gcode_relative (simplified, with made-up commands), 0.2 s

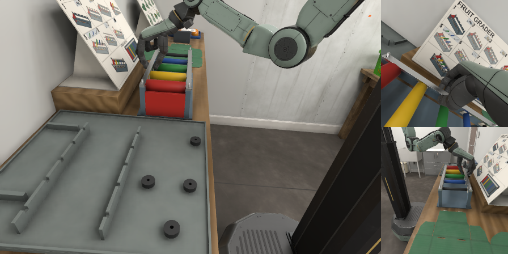R 607 -319 975, 11 -1 -99, 99 -4 11, 14, tips 19 39 148, 31 71 150, 9 72 150, -14 52 67. Base. Camera 485 516 1268, -4 -83 -55, -100 0 8

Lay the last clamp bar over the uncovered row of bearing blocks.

G91 G1 X0.0 Y0.0 Z0.0 A0.0 B0.0 C0.0 S16.4
M100 (thumb) -0.2 -2.9 0.2
M100 (index) 0.1 2.8 0.3
M100 (middle) 0.1 2.7 0.3
